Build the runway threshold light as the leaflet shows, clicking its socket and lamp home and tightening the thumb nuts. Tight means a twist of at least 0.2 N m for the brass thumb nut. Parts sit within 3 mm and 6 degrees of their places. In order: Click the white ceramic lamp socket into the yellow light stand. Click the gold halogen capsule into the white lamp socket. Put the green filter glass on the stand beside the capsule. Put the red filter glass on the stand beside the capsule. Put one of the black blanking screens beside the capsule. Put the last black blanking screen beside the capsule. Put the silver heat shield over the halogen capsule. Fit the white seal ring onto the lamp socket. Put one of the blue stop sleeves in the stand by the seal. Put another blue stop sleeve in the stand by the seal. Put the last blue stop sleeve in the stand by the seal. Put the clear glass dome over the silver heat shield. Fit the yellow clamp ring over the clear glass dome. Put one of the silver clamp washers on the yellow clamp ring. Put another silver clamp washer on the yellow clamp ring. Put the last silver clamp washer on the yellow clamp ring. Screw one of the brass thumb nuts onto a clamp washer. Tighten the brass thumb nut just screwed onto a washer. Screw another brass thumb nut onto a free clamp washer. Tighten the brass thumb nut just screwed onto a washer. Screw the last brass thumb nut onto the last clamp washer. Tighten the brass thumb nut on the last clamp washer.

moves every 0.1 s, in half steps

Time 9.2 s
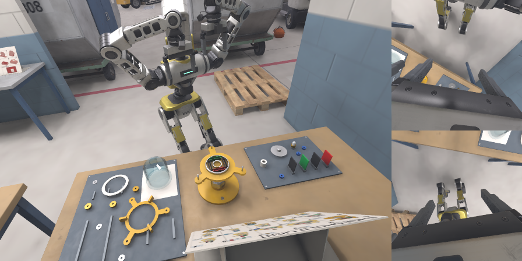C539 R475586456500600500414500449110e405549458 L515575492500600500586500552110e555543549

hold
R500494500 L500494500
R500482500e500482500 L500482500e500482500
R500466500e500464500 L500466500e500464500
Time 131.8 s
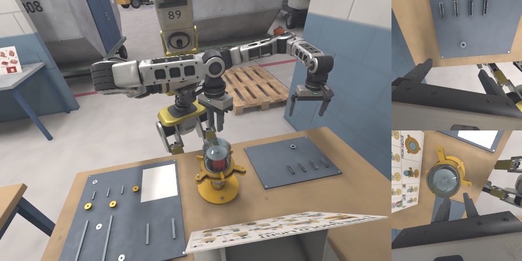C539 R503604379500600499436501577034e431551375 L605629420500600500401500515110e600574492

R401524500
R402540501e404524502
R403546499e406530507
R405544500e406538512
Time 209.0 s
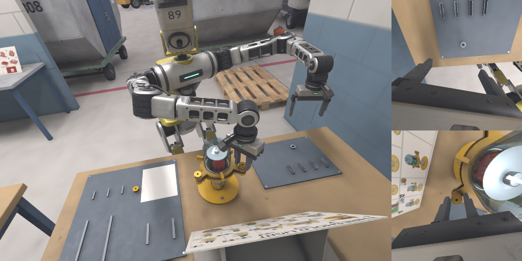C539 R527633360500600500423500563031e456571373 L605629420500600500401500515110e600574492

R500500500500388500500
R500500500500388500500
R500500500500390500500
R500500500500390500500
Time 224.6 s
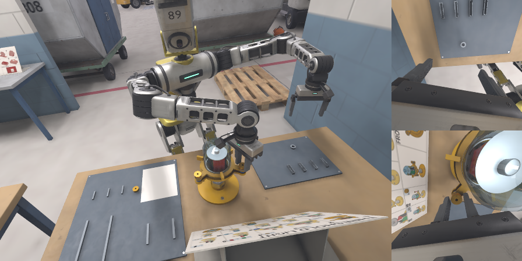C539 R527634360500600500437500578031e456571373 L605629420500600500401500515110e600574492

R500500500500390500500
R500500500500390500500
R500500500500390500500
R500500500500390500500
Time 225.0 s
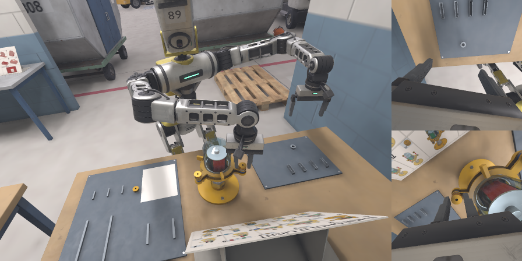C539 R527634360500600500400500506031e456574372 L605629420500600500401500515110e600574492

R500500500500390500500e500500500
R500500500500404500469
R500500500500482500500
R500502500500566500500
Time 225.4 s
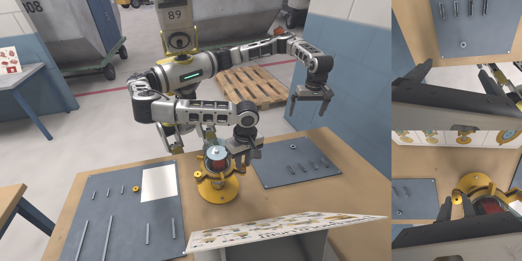C539 R527634360501600500404501470025e456574372 L605629420500600500401500515110e600574492

R500502500499604502500
R500502500500610500500
R500502500500610500500
R500502500502610501500
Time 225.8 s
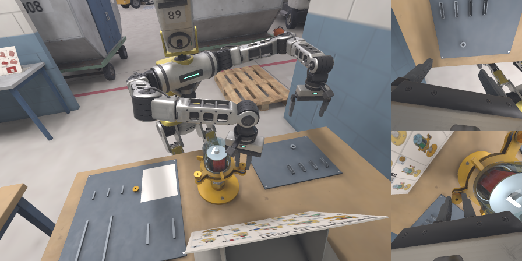C539 R527634360500600500414500550024e456573372 L605629420500600500401500515110e600574492

R500502500500610500500
R500502500500610500500e502484505
R500502500500610500500
R500502500500612500500
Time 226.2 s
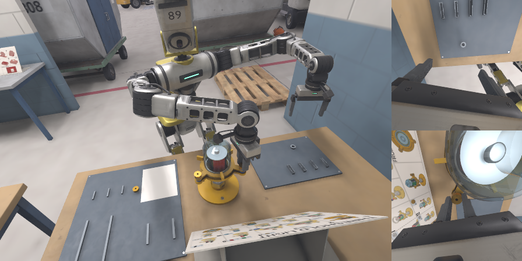C539 R527634360500600500479500598024e457570373 L605629420500600500401500515110e600574492

R500502500500612500500
R500502500500610500500
R500502500500610500500
R500502500500610500500
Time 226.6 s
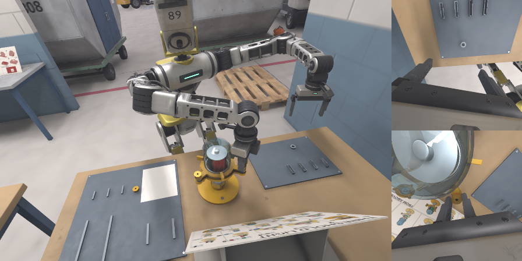C539 R527634360500600500559500581024e457568374 L605629420500600500401500515110e600574492

R500502500500610500500e504484506
R500502500500610500500
R500502500500610500500
R500502500500610500500
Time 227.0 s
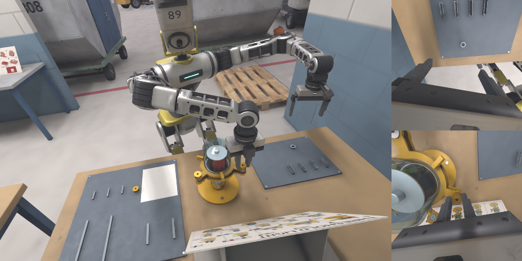C539 R527634360500600500599500510024e458565375 L605629420500600500401500515110e600574492

R500502500500610500500
R500502500500612500500e506480511
R500502500500612500500
R500502500500610500500
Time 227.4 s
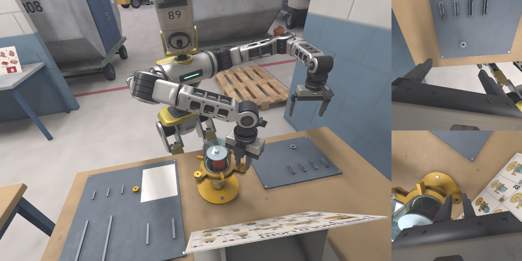C539 R527634360500600500574500433024e459561377 L605629420500600500401500515110e600574492

R500502500500610500500
R500502500500602500500
R500502500500564500500
hold
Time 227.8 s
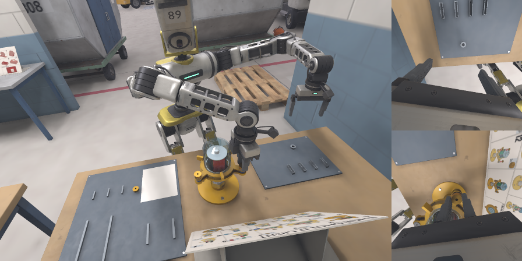C539 R527634360500600500524500403025e461558379 L605629420500600500401500515110e600574492

R500502500500504500500
hold
hold
R500502500500452500510
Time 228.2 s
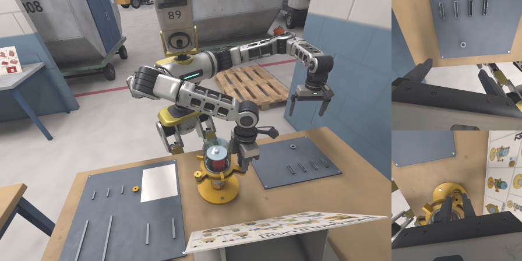C539 R527634360500600500527500404025e461558379 L605629420500600500401500515110e600574492

R500502500500406500507
R500500500500392500500
R500498500500392500500
R500500500500392500500
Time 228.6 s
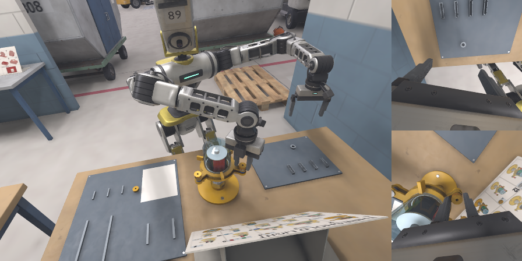C539 R527634360500600500588500453032e459562377 L605629420500600500401500515110e600574492

R500500500501392498500
R500500500500392500500
R500500500500392500500e497508497
R500500500500392500500
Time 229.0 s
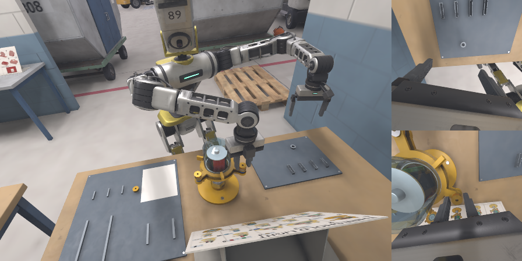C539 R527634360500600500594500533032e458565375 L605629420500600500401500515110e600574492

R500498500500392500500
R500500500500390500500
R501500498500390500500
R500500500500392500500
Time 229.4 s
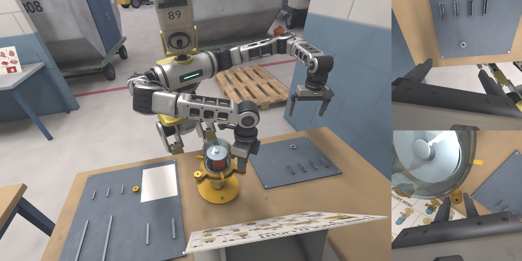C539 R527634360500600500540500592032e457568374 L605629420500600500401500515110e600574492

R500502500500406500469
R500502500500474500500
R500500500500546500500
R500500500500580500500e502486505
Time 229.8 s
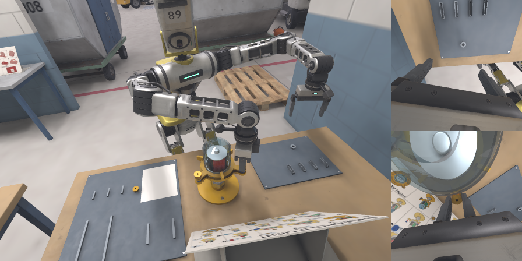C539 R527634360500600500536500593025e457569373 L605629420500600500401500515110e600574492

R500500500500586500500
R500500500500586500500
R500500500500580500500
R500500500500550500500
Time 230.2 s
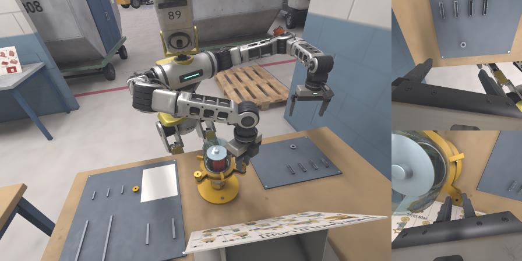C539 R527634360500600500582500557025e457567374 L605629420500600500401500515110e600574492

R500500500500518500500
hold
hold
R500500500500546500500
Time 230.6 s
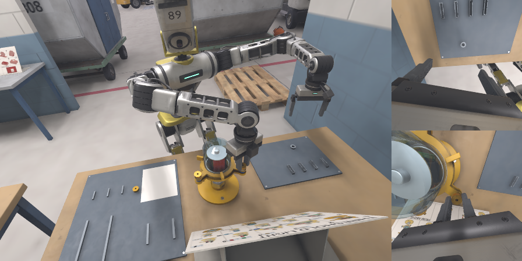C539 R527634360500600500587500550024e457567374 L605629420500600500401500515110e600574492

R500500500500586500500
R500500500500564500500
hold
hold
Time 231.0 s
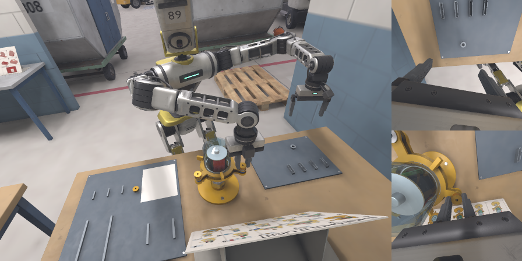C539 R527634360500600500599500516024e458565375 L605629420500600500401500515110e600574492

hold
R500500500500548500500
R500500500500588500500e505482509
R500500500500564500500
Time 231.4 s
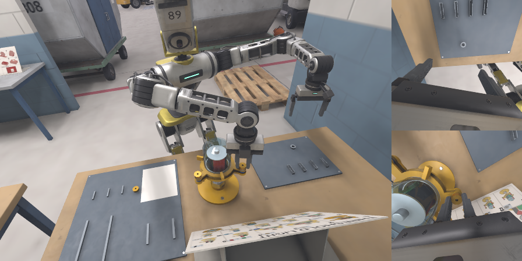C539 R527634360500600500598500479025e458564376 L605629420500600500401500515110e600574492

R498500499500524500500
R499500497500508500500
hold
R498500499500502500510
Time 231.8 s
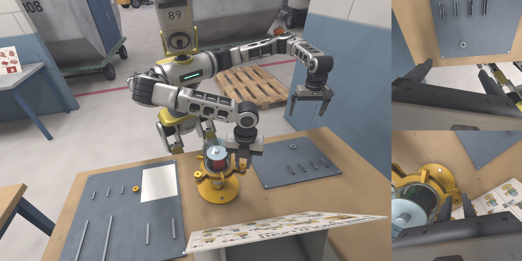C539 R527634360500600500597500475025e458563376 L605629420500600500401500515110e600574492

R498500499500502500507
hold
hold
R502496501
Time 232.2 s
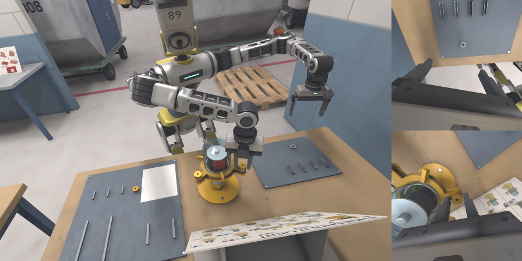C539 R527634360500600500596500474032e458563376 L605629420500600500401500515110e600574492

R502482501
R500462500
R500436500
R498418499
